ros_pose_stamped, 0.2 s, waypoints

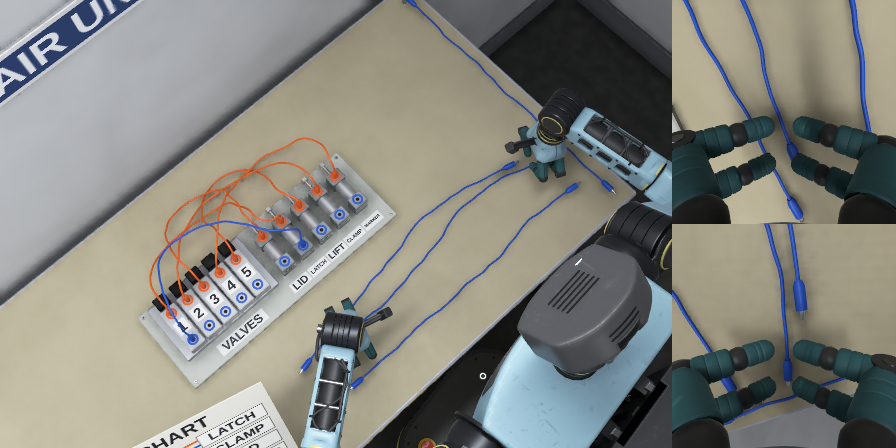R 320 -428 36, 2 2 -100, 84 -54 0, 13, tips 19 -15 110, 19 15 109, -19 15 109, -19 -15 109. L 386 103 24, 8 -19 -98, -90 40 -15, 13, tips 19 14 109, 19 -15 109, -19 -14 109, -19 14 109. Base. Camera 130 343 1703, 24 -22 -94, -76 -64 -4
right_pose: {position: {x: 0.3203, y: -0.4275, z: 0.0360}, orientation: {x: -0.879, y: -0.477, z: -0.013, w: 0.007}}
right_gripper: {position: 0.0131}
right_thumb: {thumb_x: 0.0186, thumb_y: -0.0147, thumb_z: 0.1096}
right_index: {index_x: 0.0186, index_y: 0.0146, index_z: 0.1092}
right_middle: {middle_x: -0.0186, middle_y: 0.0146, middle_z: 0.1092}
right_ring: {ring_x: -0.0186, ring_y: -0.0147, ring_z: 0.1093}
left_pose: {position: {x: 0.3864, y: 0.1029, z: 0.0237}, orientation: {x: 0.539, y: -0.836, z: 0.103, w: 0.016}}
left_gripper: {position: 0.0128}
left_thumb: {thumb_x: 0.0186, thumb_y: 0.0141, thumb_z: 0.1088}
left_index: {index_x: 0.0186, index_y: -0.0149, index_z: 0.1088}
left_middle: {middle_x: -0.0186, middle_y: -0.0145, middle_z: 0.1087}
left_ring: {ring_x: -0.0186, ring_y: 0.0141, ring_z: 0.1086}
base: {forward: 0.0000, left: 0.0000, turn_left: 0.000}

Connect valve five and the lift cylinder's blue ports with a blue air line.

right_pose: {position: {x: 0.3162, y: -0.4347, z: 0.0188}, orientation: {x: -0.879, y: -0.477, z: -0.012, w: 0.005}}
right_gripper: {position: 0.0128}
right_thumb: {thumb_x: 0.0186, thumb_y: -0.0149, thumb_z: 0.1097}
right_index: {index_x: 0.0186, index_y: 0.0145, index_z: 0.1093}
right_middle: {middle_x: -0.0186, middle_y: 0.0145, middle_z: 0.1093}
right_ring: {ring_x: -0.0186, ring_y: -0.0146, ring_z: 0.1094}
left_pose: {position: {x: 0.3852, y: 0.1090, z: 0.0176}, orientation: {x: 0.625, y: -0.780, z: 0.029, w: 0.008}}
left_gripper: {position: 0.0139}
left_thumb: {thumb_x: 0.0186, thumb_y: 0.0143, thumb_z: 0.1085}
left_index: {index_x: 0.0186, index_y: -0.0143, index_z: 0.1085}
left_middle: {middle_x: -0.0186, middle_y: -0.0145, middle_z: 0.1088}
left_ring: {ring_x: -0.0186, ring_y: 0.0156, ring_z: 0.1090}
base: {forward: -0.0002, left: 0.0002, turn_left: -0.001}
